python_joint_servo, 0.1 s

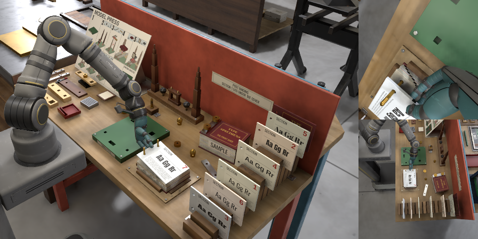R joints -35 42 -50 120 -25 38 -69, 349 -227 948, -18 -98 -13, -5 14 -99, 6, tips 11 28 104, 17 48 106, 1 46 103. Torso joints 593. Base. Camera -235 -948 1765, 56 57 -60, 72 -69 3
arm.servo_j([-0.607, 0.735, -0.865, 2.094, -0.432, 0.661, -1.203])
arm.gripper.move(0.006)
arm.move_thumb(0.011, 0.028, 0.104)
arm.move_index(0.017, 0.048, 0.106)
arm.move_middle(0.001, 0.046, 0.103)
torso.move(0.593)
base.move(0.000, 0.000, 0.000)

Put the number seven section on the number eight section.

arm.servo_j([-0.606, 0.736, -0.864, 2.094, -0.431, 0.661, -1.203])
arm.gripper.move(0.010)
arm.move_thumb(0.011, 0.029, 0.104)
arm.move_index(0.017, 0.049, 0.106)
arm.move_middle(0.000, 0.054, 0.105)
